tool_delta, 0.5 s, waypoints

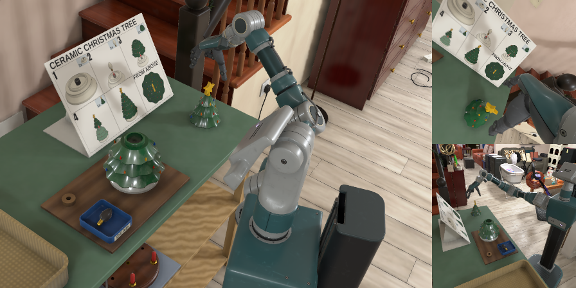R 76 880 1371, 1 100 1, -85 0 53, 96, tips 15 -12 123, 24 103 125, 6 106 125, -10 40 67, -21 39 63. Camera 1075, 7 65 76, 99 -11 0

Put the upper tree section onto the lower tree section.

R499499513500500511479t500515502i500488500m500486500r500500500l500500496
